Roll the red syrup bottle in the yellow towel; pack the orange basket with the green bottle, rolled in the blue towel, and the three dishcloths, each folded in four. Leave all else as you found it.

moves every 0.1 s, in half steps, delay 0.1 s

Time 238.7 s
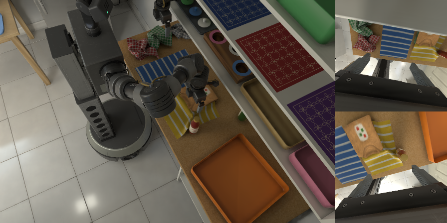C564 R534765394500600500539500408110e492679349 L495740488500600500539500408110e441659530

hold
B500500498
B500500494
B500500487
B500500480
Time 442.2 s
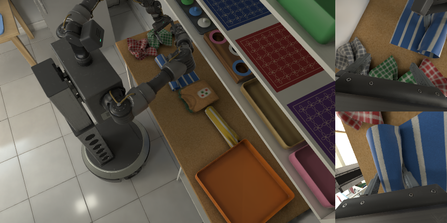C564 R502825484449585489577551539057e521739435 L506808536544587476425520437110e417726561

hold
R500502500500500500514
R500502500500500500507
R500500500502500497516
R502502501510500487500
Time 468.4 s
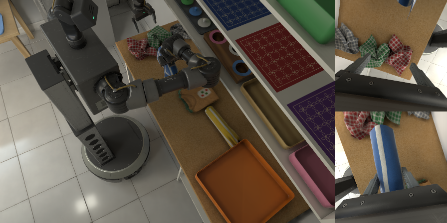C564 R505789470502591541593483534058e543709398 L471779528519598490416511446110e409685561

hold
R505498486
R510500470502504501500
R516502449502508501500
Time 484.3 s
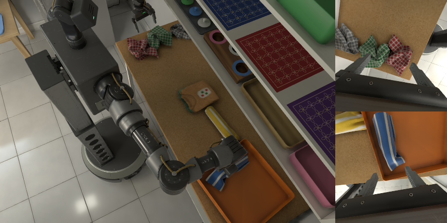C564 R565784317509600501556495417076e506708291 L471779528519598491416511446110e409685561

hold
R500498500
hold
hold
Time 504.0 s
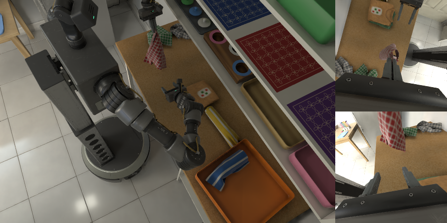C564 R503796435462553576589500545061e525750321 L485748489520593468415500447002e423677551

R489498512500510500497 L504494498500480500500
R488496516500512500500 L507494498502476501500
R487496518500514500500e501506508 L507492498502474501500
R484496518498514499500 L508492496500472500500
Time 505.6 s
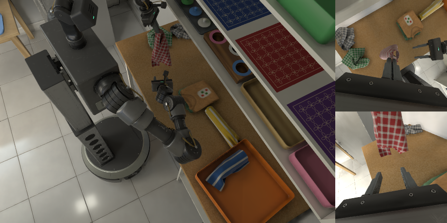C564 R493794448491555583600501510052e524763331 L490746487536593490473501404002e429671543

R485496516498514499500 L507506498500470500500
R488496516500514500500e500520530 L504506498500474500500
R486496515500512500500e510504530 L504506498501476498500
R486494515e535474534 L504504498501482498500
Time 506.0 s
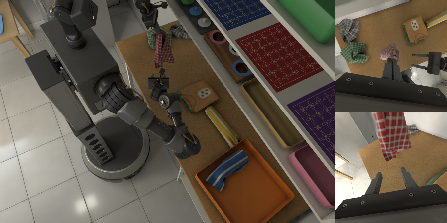C564 R490793451499555583600501500052e524768337 L491747487537593497492500400002e433669539

R491498508500506500500e549444532 L504502498500488500500
R502502501e537452518 L502502501500492500500
Re515476504
R500502497500500500500 L498500499
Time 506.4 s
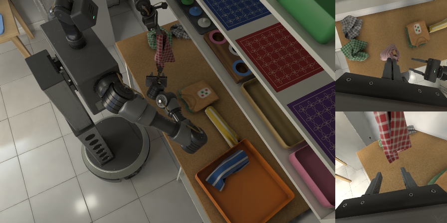C564 R489793453503556583600500496052e531760343 L492748487538593501500501400002e435668536

hold
hold
hold
hold
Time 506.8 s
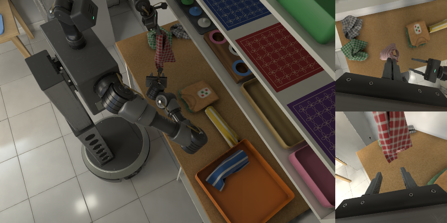C564 R489793452503556583600500496052e531760343 L492748486538593501500501400002e435668536

hold
hold
hold
hold
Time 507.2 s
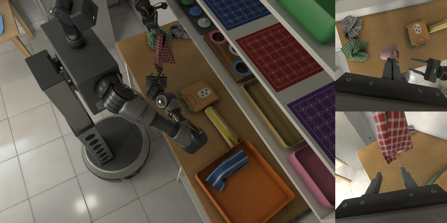C564 R489793452503556583600500496052e531760343 L492748486538593501500501400002e435668536

hold
hold
hold
hold
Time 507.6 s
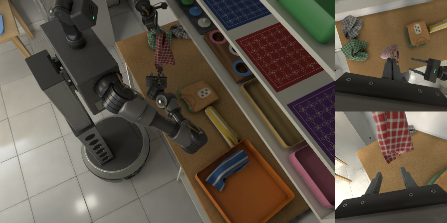C564 R489793452503556583600500496052e531760343 L492748487538593501500501400002e435668536

hold
R498504506500498500497
R499508512503496500493
R497514520503494500500
R496518525504492501496
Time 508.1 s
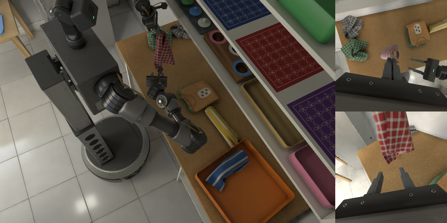C564 R489794454501555584600500499045e530762343 L492748487538593501500501400002e435668536

R496522532506492499500
R495524536506490499497
R494522538506490499500
R494520538506492499500
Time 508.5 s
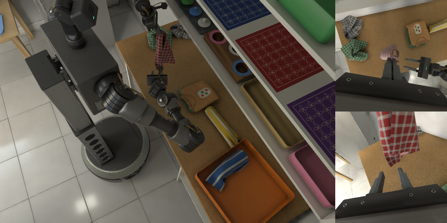C564 R488799461495552586600500505038e529766347 L492748486538593501500501400002e435668536

R496520539
R496518539502498501497
R497516538
R498514533
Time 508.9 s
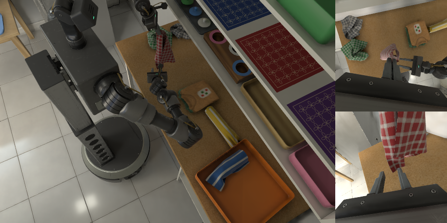C564 R487803469493550586600500508035e527770354 L492748487538593501500501400002e435668536

R498510526
R498506519
R500504510
hold
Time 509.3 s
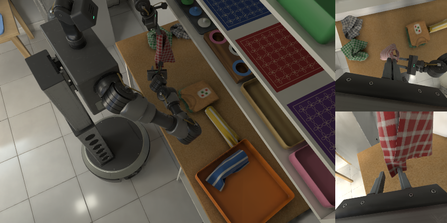C564 R487804473493550586600500508035e527772357 L492748487538593501500501400002e435668536

hold
R498498499500500500465
hold
hold
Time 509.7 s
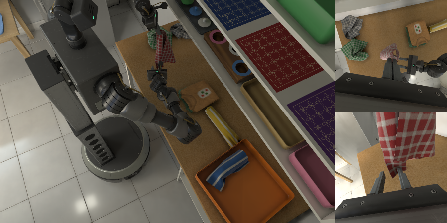C564 R487804473493550586600500507023e527772358 L492748487538593501500501400002e435668536

hold
hold
hold
hold
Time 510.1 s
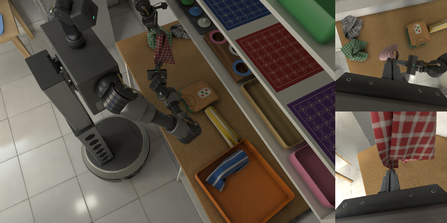C564 R487804473493550586600500508002e527772358 L492748487538593501500501400002e435668536

hold
hold
hold
hold
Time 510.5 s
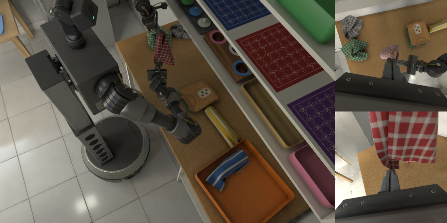C564 R487804473493550586600500508002e527772358 L492748487538593501500501400002e435668536

hold
hold
hold
hold
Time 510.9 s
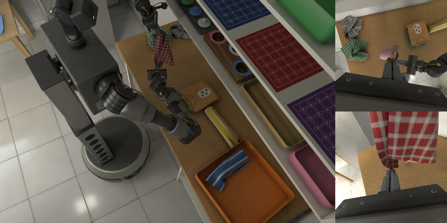C564 R487804473493550586600500507002e527772358 L492748487538593501500501400002e435668536

hold
hold
hold
hold
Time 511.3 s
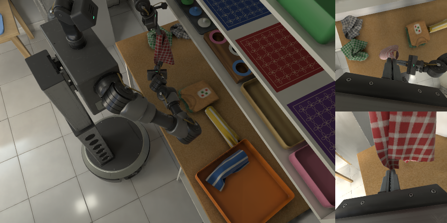C564 R487804473493550586600500508002e527772358 L492748487538593501500501400002e435668536

hold
hold
hold
hold
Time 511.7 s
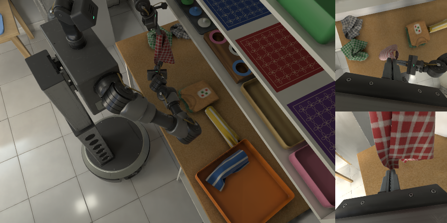C564 R487804473493550586600500508002e527772358 L492748487538593501500501400002e435668536

hold
hold
hold
hold
hold
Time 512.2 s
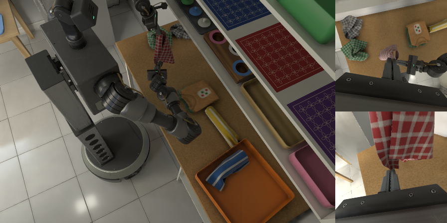C564 R487804473493550586600500508002e527772358 L492748487538593501500501400002e435668536

R504494495497500498500 L498502503497500500500
R507488488495498496500 L496502509496500499500
R512480481492498494500 L494504515491500498500
R514474475490496493500 L492506521490498497500
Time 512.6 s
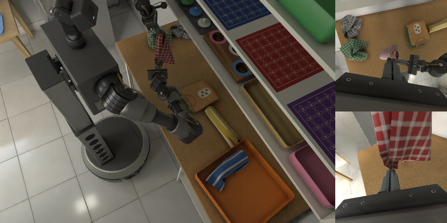C564 R488803472494552585600499508002e528770358 L491748488538593499500499400002e434669537

R516466472489494492500 L492508524490498497500
R520464470486494492500 L492506527488500496500
R524464468484494491500 L492506527487500498500
R524464471484494491500 L492508527487498498500
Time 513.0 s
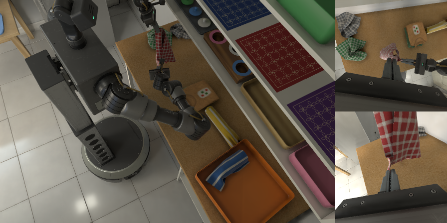C564 R492795465494560580599493512002e537755359 L490750493540591491500490401002e426675548

R523464472484494491500 L494510525487498498500
R524466475484494491500e534404528 L495510524485498496500
R523468480484494488500 L496508522486500495500
R522468484484494488500 L497508520486500495500
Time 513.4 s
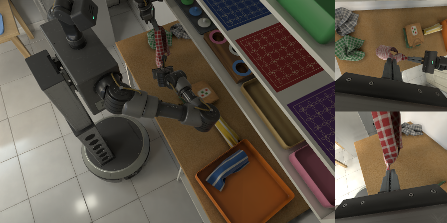C564 R496788460496568573598488517002e544737363 L489752498542589483501481402002e419682555

R520470490486496489500 L498510519488500496500
R518472493486496489500 L498510519487498498500
R520472497488496486500 L500510517488498496500
R522472501492498484500 L502510517489500494500
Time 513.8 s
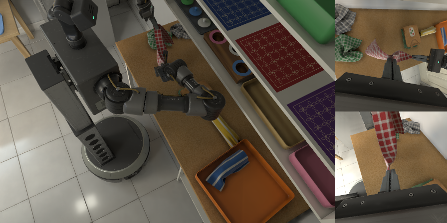C564 R500782459499574567596481521002e547723370 L488754502545586475501472404002e413688560

R520472503493500482500 L504510518490500493500
R522472504493500482500 L505510516490500493500
R525472504493500482500 L505512516490500493500
R526474505493500482500 L508512516490500493500
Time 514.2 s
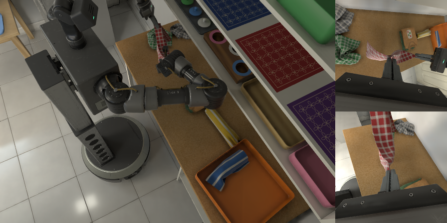C564 R504777459507577564593473523002e547715376 L489755505548583471499467406002e409693563

R528476506494500481500 L510512517490498493500
R528476506494500481500 L511512518490498493500e476522512
R530476507495500484500 L512512517490500493500
R530476507495500484500 L512512517490500493500
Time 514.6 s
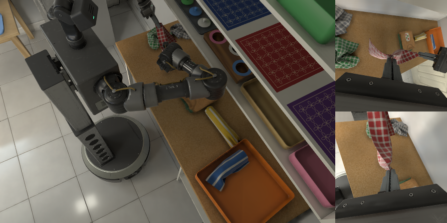C564 R510772460517578561589462524002e546705381 L491758508552578466498461408002e404698566

R531476508494500481500 L514512515490500493500
R533476510494500481500e488446523 L515512516490498493500
R533478510494500481500e485444524 L518514516490498493500
R533480510495500484500e486456519 L518514513490500493500
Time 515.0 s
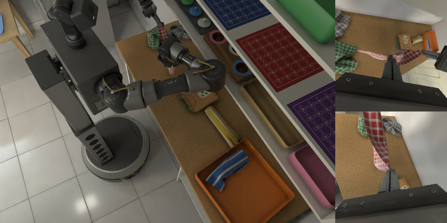C564 R516768462526577558584453526002e544697386 L494761512556573461497455411002e401703567

R530482510495500484500e491470516 L516512512490500493500
R528484509495500486500e492480514 L514512511492500494500
R522490507497500488500e493482512 L514510508494498495500
R516492505499500492500e492478507 L511506506496500495500
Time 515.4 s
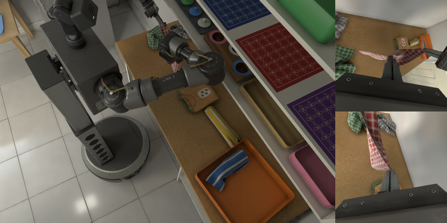C564 R523764464534576555578444528002e542689389 L498763514559568457495450414002e399709568

hold
hold
hold
hold
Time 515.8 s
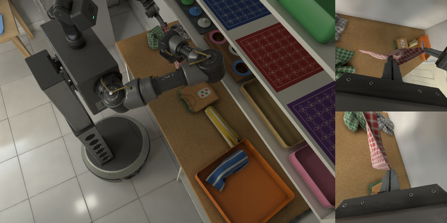C564 R524764465536575555577443528002e541687390 L499764515560567456494449414002e399710568

hold
hold
hold
hold
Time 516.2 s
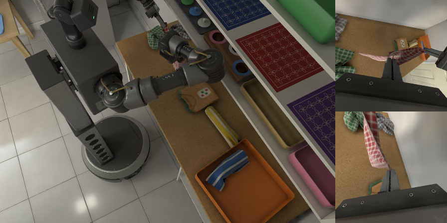C564 R524764465536575555577443528002e541687390 L499764515560567456494449414002e399710568

hold
hold
hold
hold
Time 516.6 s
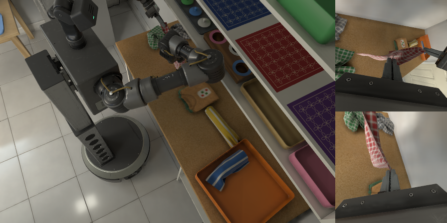C564 R524764465536575555577443528002e541687390 L499764515560567456494449414002e399710568

hold
hold
hold
hold
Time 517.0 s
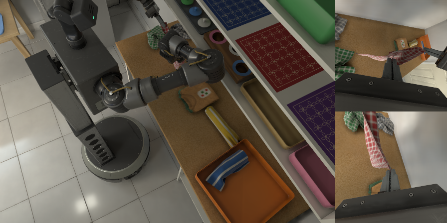C564 R524764465536575555577443528002e541687390 L499764515560567456494449414002e399710568

hold
hold
hold
hold
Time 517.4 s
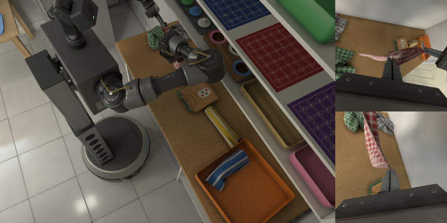C564 R524764465536575555577443528002e541687390 L499764515560567456494449414002e399710568

hold
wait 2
R504508501 L503508500499500502500
R506518502 L504518501
R509530502 L506530502
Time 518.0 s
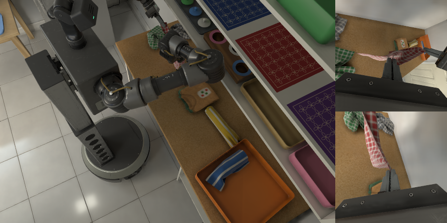C564 R524764465536575555577443528002e542689389 L499765515560567456494449414002e400711568

R507538500 L508536503
R503544500500500503500 L502544501499500502500
R495548496498498506500 L495548496498500503500
R484550491498498509500 L482550491497500508500
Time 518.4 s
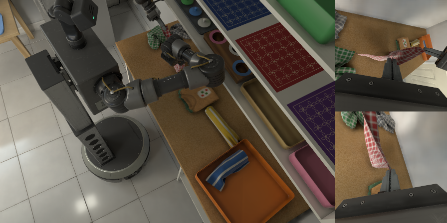C564 R525772465535576555578444528002e544698389 L500772515559567455494448415002e401716568

R472550487500496510500 L474548488496502509500
R468548483500496510500 L468546486496502509500
R466548482499496512500 L465546484494502511500e492514501
R468546483497498510500 L465546484494502511500
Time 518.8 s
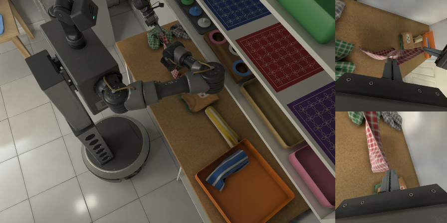C564 R521781463529578555581449530002e545705387 L495781513555569453496446416002e400720568

R466544485496498512500 L466544485496504512500
R465544484496496512500e502532494 L466544485497504510500
R465544484496496512500 L465546484499502512500
R465542484496496512500 L465544484499502512500
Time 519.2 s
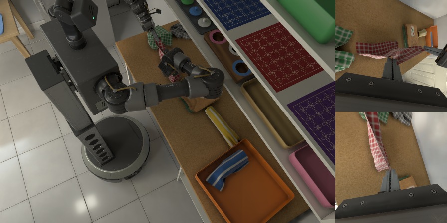C564 R514791460522581554584456532002e546713386 L489790510549572450499443418002e399723568

R464542481495496514500 L463542482498502513500
R464542481495496514500 L463540482496502512500
R463540482496498512500 L463540482496502512500
R462540481496498512500 L460540483497502510500
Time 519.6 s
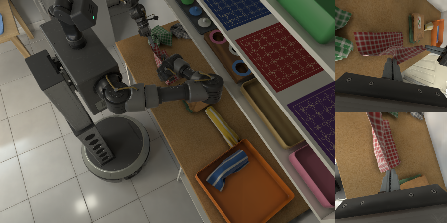C564 R507799456513585552586465536002e546720385 L481799506542575449503442418002e399726567

R460538483496496512500 L460538483499502512500
R462538481495496514500 L459540482500502513500
R462538481492496514500 L462538481502502511500
R461538478489496514500 L462536481504500511500e504508498
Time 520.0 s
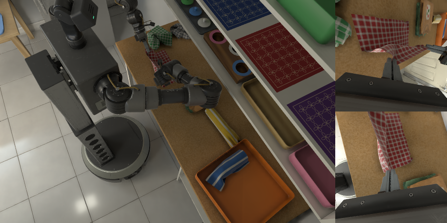C564 R499807453505587549588473539002e545729383 L473807503535577447506442419002e398730567

R458538479488496513500 L460538480505500514500
R458536479488498513500 L459536482505500514500
R458536479489498514500 L457536480503500512500
R458534479490496513500 L458532479504500511500
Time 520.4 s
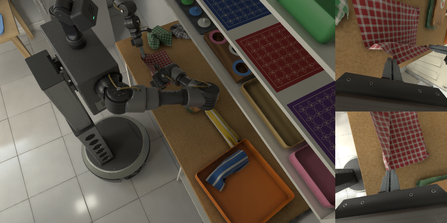C564 R490816448495591541590486542002e544736385 L465816498528582450511445417002e399734566

R457532478490496513500e489522512 L457532478506500512500
R457530478489496512500 L455530476506502512500
R457528480488498513500 L456530479507502510500
R460526480487498510500 L459526482507500508500
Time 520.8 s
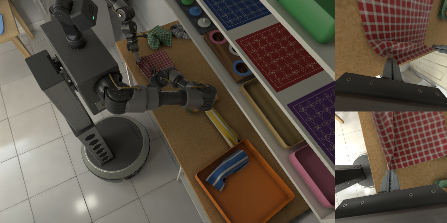C564 R482822444486593535589497545002e542741387 L456822494521586453515449415002e400737565

R463520482488498509500 L463520482505500506500
R469516484492498507500 L471514486504500505500
R478510489494498505500 L478510489503500502500
R489504494 L489506494
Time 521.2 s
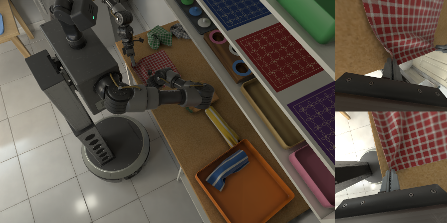C564 R475826440480594528589505546002e540744390 L449826491518588456517453413002e400739564

L495502496502500501500
R500500500
L500498500
hold
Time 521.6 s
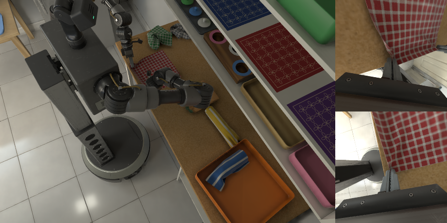C564 R474826440480594527588506546002e540744391 L448826490517588456517454413002e400740564

hold
R500500500500500500520 L500500500500500500520
hold
hold
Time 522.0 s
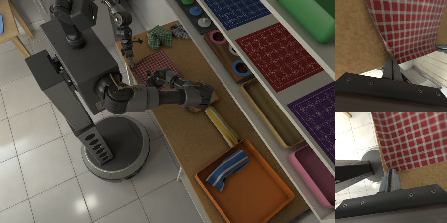C564 R474827440480594527588506546013e540744391 L448826490517588456517454413002e400740564

hold
hold
hold
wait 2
R498480493500500500504 L498480506500500500504e498480506
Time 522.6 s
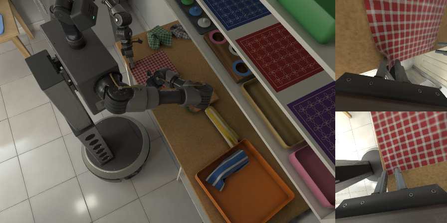C564 R474827440480594527588506546022e540744391 L448826490517588456517454413022e400740564

R497460488500500500509 L498462513501500498509e494464511
R497448488 L499450514502506497500
R498448493500500500503 L502450511504512495510
R506450502498500499500 L510450510508522493500
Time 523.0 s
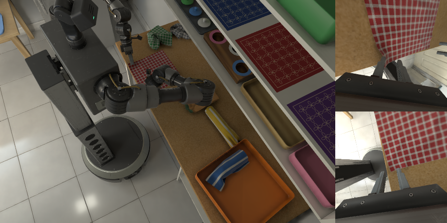C564 R474819438480594527588506546034e541739392 L448819492517589457514454412034e399734566

R514456508498500496503 L519456512510530490500
R521462516 L527462510514536488500
R524466521500500497503 L532466514514536488505
R531472526 L536470512514536488500
